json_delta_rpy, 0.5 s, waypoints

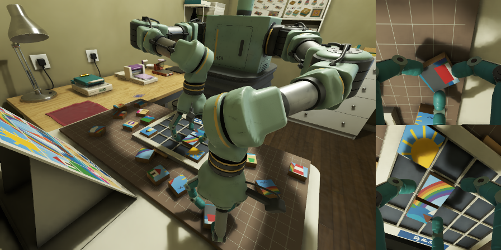R 467 81 58, 1 -2 -100, 8 -100 2, 71, tips 0 -42 143, 38 20 144, -40 22 145. L 635 281 27, -1 -1 -100, 83 56 -2, 44, tips 0 28 132, 28 -14 132, -28 -14 132. Base. Camera 845 359 377, -68 -52 -52, -63 78 4

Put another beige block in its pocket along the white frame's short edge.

{"right": {"position": {"x": 10.9, "y": -88.7, "z": 10.9}, "rotation": {"roll": 0.0, "pitch": 0.0, "yaw": -15.5}, "grip": 0.56, "thumb": {"thumb_x": 0.0, "thumb_y": -5.9, "thumb_z": 3.4}, "index": {"index_x": 3.7, "index_y": 3.4, "index_z": 2.6}, "middle": {"middle_x": -1.6, "middle_y": 2.0, "middle_z": 1.9}}, "left": {"position": {"x": -16.3, "y": -28.3, "z": 39.2}, "rotation": {"roll": 0.0, "pitch": 0.0, "yaw": -2.3}, "grip": 0.21, "thumb": {"thumb_x": 0.0, "thumb_y": -4.0, "thumb_z": -1.7}, "index": {"index_x": -11.5, "index_y": 4.4, "index_z": -5.2}, "middle": {"middle_x": 11.4, "middle_y": 4.4, "middle_z": -5.2}}, "base": {"forward": 0.1, "left": -0.1, "turn_left": 0.0}}
